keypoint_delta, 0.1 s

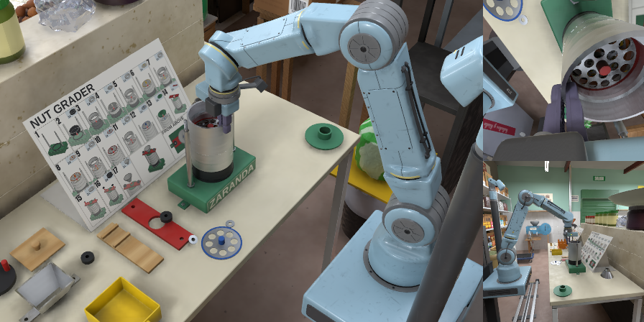R -38 877 1004, 0 100 0, -68 0 74, 3. Base. Camera 1091, 0 70 71, 100 0 0

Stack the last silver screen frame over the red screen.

R500501500510500489490500511 B500500500
